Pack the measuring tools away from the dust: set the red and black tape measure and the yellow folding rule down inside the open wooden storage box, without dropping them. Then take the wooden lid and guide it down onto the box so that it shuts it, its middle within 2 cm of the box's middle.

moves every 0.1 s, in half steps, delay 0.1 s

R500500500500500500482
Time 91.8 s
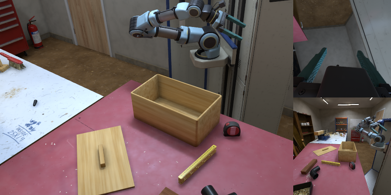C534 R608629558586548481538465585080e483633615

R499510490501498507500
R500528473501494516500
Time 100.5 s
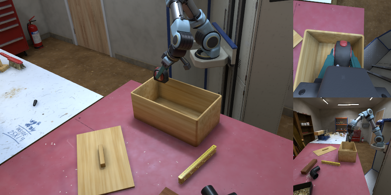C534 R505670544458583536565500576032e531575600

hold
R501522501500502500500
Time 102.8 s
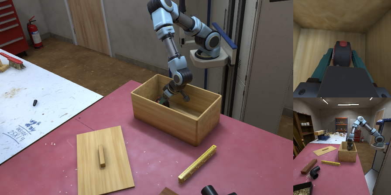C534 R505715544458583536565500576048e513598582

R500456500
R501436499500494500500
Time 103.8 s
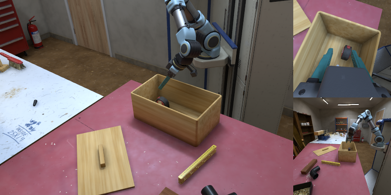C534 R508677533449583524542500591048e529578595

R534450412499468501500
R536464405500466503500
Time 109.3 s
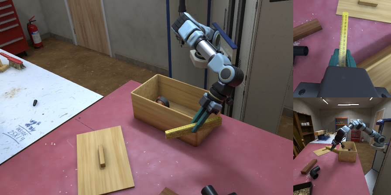C534 R531677455441580488479500598016e539608547

R478462568500536500500
R477472573501536501500
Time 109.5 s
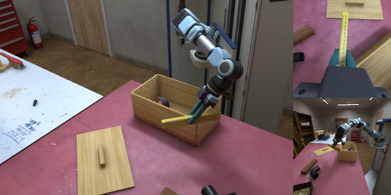C534 R528672462441580495492500600016e538605550

R479478575503536500500
R479486578501536499500
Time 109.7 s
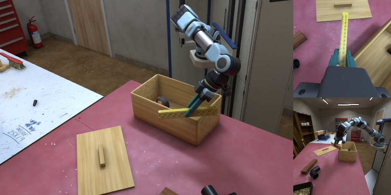C534 R526670470440580503506500600016e537602553

R478492580500538500500
R478498580500538500500
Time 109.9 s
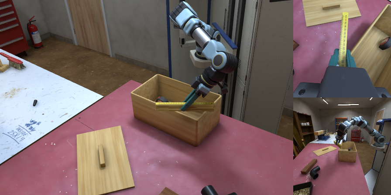C534 R524669478442580511519500598016e536599557

R481502583500536500500
R477504588500536500500
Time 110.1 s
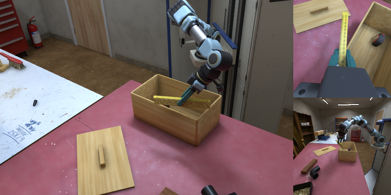C534 R521669487443580519533500594016e534597560

R477508591501536499500e471482540
R474512594501536499500
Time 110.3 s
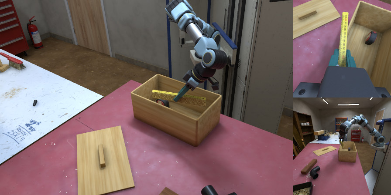C534 R519670496446580526545501589016e531595565

R474512599501534499500
R474510594501528501500
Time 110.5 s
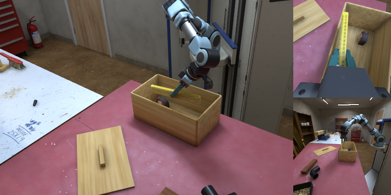C534 R516671506451580533556500583016e528592570

R479508578500518500500
R486506550500508500500
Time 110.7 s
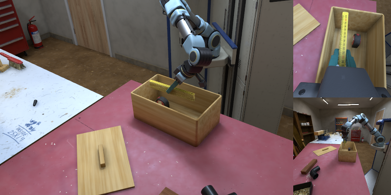C534 R513673516453580538564500577016e527589576

hold
R500498503
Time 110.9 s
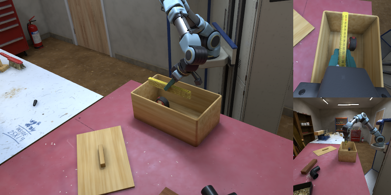C534 R512673520454580539565500576016e526588577

hold
hold
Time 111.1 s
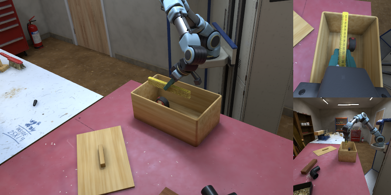C534 R512673520455580539565500576016e526588578

R501524501
R501552501
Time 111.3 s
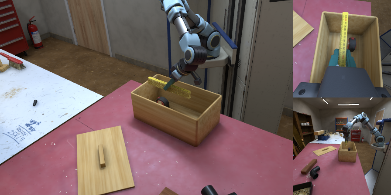C534 R512675520454580539565500576016e526589577

R499576501
R499588501
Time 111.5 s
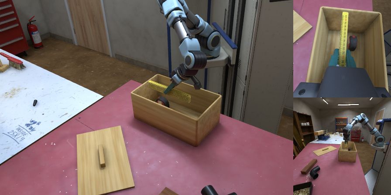C534 R512683521454580539565500576016e524592574

R501596501e472550469
R501596501
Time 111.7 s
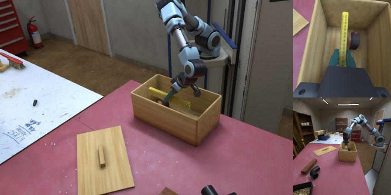C534 R512694521454580539565500576016e521597571

R501594501
R501588501
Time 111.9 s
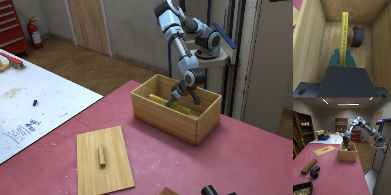C534 R512704521454580539565500576016e519603567

R503570500499500499500
R501548501
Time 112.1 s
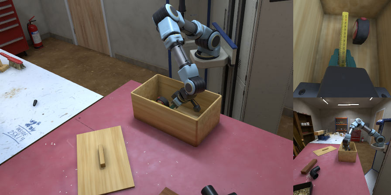C534 R512713521454580539565500576016e517608564

R501530501
R501520501
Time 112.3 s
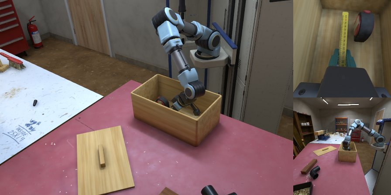C534 R512716521454580539565500576016e517610563

R500510500
hold
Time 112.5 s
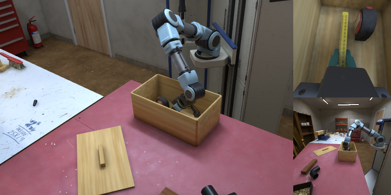C534 R512718521454580539565500576016e517611562

hold
Re507494496
R501502501e532476487
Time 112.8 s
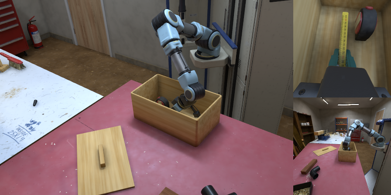C534 R512718521455580539565500576016e517610562

R501502501500500500500e552464483
Re560464480
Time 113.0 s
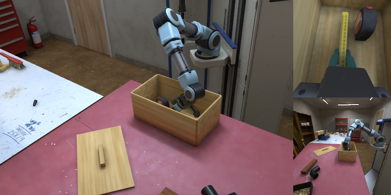C534 R512717521454580539565500576016e522606560

Re562468479
Re561472477
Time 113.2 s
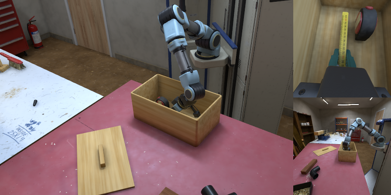C534 R512717521455580539565500576016e529603558

R500504503e561476477
Re561480477
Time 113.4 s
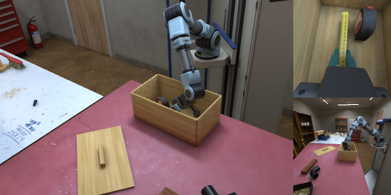C534 R512717521455580539565500576016e535600556

Re561486477
Re548492481
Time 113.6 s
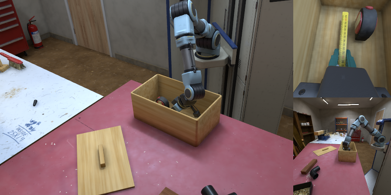C534 R512717521455580538565500576016e541597555

hold
hold
